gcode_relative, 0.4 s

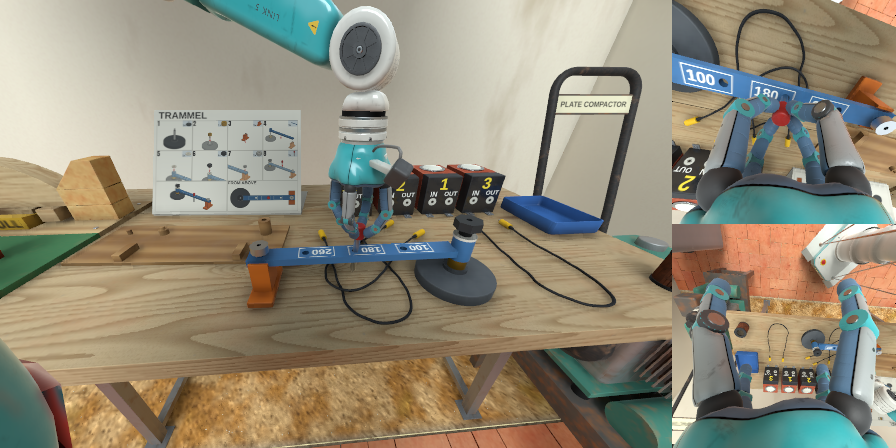R 422 -268 415, 0 0 -100, 0 100 0, 126, tips 0 -73 123, 72 0 123, 0 72 123, -72 0 123. L 414 204 111, 0 0 -100, -98 -18 0, 15, tips 0 12 123, 16 0 123, 0 -16 123, -12 0 122. Base. Head 36 28. Camera 150 54 279, 71 52 -47, 59 -81 0

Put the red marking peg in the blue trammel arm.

T2 G91 G1 X0.5 Y-0.6 Z-16.0 A0.0 B0.0 C0.0 S0.2
T2 M100 (index) -0.8 0.0 -1.8
